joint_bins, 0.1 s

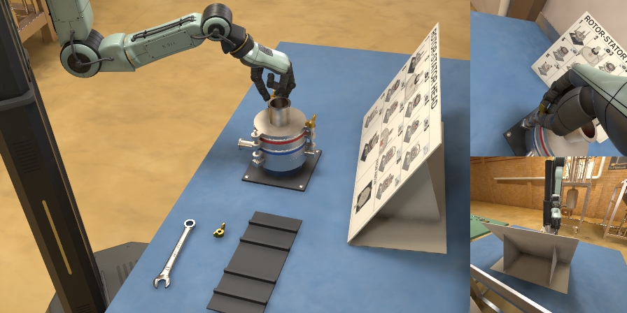R joints 22 -6 113 4 -70 -7, 512 -135 177, -1 0 -100, 97 -25 -1, 9, tips 20 40 149, 30 68 149, 9 68 149, -13 52 67. Torso joints 840. Base. Camera 57 -1491 1110, 19 76 -62, 95 -31 -9

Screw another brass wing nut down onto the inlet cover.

128 128 127 128 128 128 0 128 128 128 128 128 128 128 128 128 128 128 128 128 128 128 128
